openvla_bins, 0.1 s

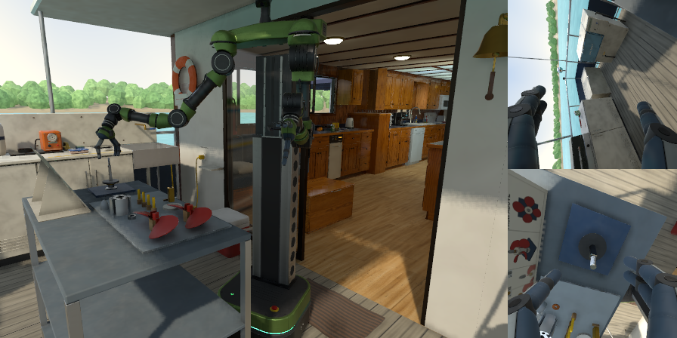R -782 -77 1653, 0 98 20, 44 -18 88, 89, tips 0 -54 145, 12 52 147, -12 53 147. L 104 -89 1082, -26 53 -80, 10 84 53, 126, tips 0 75 145, 12 -74 147, -12 -74 147. Base. Camera 456, 0 -98 -20

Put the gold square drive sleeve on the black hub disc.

128 128 128 128 128 128 181 128 128 128 128 128 128 128 128 128 128 128 128 128 128 128 255 128 128 128 128 128 128 128 128 128 128 128 128
